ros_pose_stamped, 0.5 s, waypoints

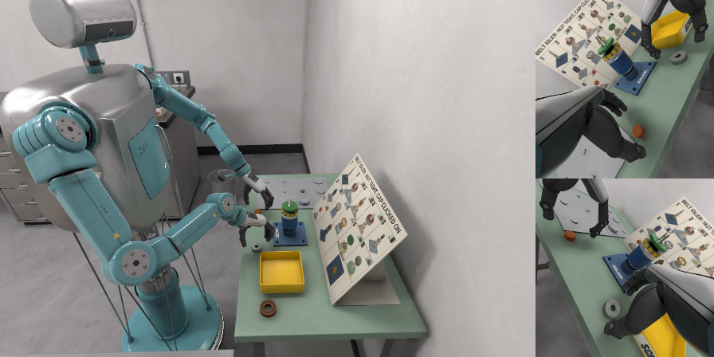R 428 -69 865, 0 0 -100, 92 39 0, 67, tips 16 6 125, 21 88 125, 4 87 126. L 428 128 865, 0 0 -100, -92 39 0, 71, tips 15 -3 124, 21 -90 125, 4 -89 126. Base. Camera 482 -778 1552, -1 85 -53, 100 -1 -3
right_pose: {position: {x: 0.4280, y: -0.0691, z: 0.8650}, orientation: {x: -0.553, y: -0.833, z: 0.000, w: 0.000}}
right_gripper: {position: 0.0667}
right_thumb: {thumb_x: 0.0155, thumb_y: 0.0057, thumb_z: 0.1247}
right_index: {index_x: 0.0211, index_y: 0.0875, index_z: 0.1255}
right_middle: {middle_x: 0.0043, middle_y: 0.0873, middle_z: 0.1255}
left_pose: {position: {x: 0.4282, y: 0.1279, z: 0.8651}, orientation: {x: -0.552, y: 0.834, z: 0.000, w: 0.002}}
left_gripper: {position: 0.0712}
left_thumb: {thumb_x: 0.0150, thumb_y: -0.0034, thumb_z: 0.1242}
left_index: {index_x: 0.0213, index_y: -0.0898, index_z: 0.1252}
left_middle: {middle_x: 0.0039, middle_y: -0.0894, middle_z: 0.1256}
base: {forward: 0.0000, left: 0.0000, turn_left: 0.000}

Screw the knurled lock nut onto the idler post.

right_pose: {position: {x: 0.4288, y: -0.0687, z: 0.8419}, orientation: {x: -0.553, y: -0.833, z: 0.000, w: 0.000}}
right_gripper: {position: 0.0579}
right_thumb: {thumb_x: 0.0155, thumb_y: 0.0097, thumb_z: 0.1247}
right_index: {index_x: 0.0211, index_y: 0.0825, index_z: 0.1255}
right_middle: {middle_x: 0.0043, middle_y: 0.0823, middle_z: 0.1256}
left_pose: {position: {x: 0.4282, y: 0.1279, z: 0.8654}, orientation: {x: -0.552, y: 0.834, z: 0.000, w: 0.002}}
left_gripper: {position: 0.0714}
left_thumb: {thumb_x: 0.0152, thumb_y: -0.0035, thumb_z: 0.1242}
left_index: {index_x: 0.0213, index_y: -0.0896, index_z: 0.1252}
left_middle: {middle_x: 0.0039, middle_y: -0.0895, middle_z: 0.1256}
base: {forward: -0.0001, left: 0.0002, turn_left: 0.000}
